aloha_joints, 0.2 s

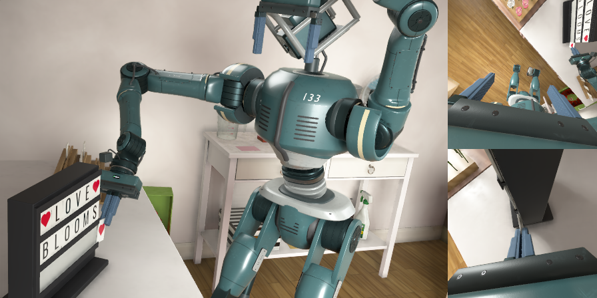R joints 95 61 -122 111 -132 31 -129, 524 -238 93, 59 27 -76, 42 -91 0, 2. L joints 160 13 -133 68 -24 106 -143, 399 120 556, 0 0 -100, 0 -100 0, 110. Torso joints 387. Base. Camera 1288 646 637, -78 -56 -28, -61 79 11
[2.791, 0.229, -2.313, 1.184, -0.425, 1.849, -2.494, 1.00, 1.657, 1.060, -2.121, 1.932, -2.312, 0.539, -2.243, 0.02, 0.387, 0.000, 0.000, 0.000]

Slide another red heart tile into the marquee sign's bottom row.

[2.789, 0.227, -2.314, 1.181, -0.426, 1.849, -2.495, 1.00, 1.738, 0.975, -2.166, 1.869, -2.078, 0.602, -2.373, 0.00, 0.387, 0.000, 0.000, 0.000]
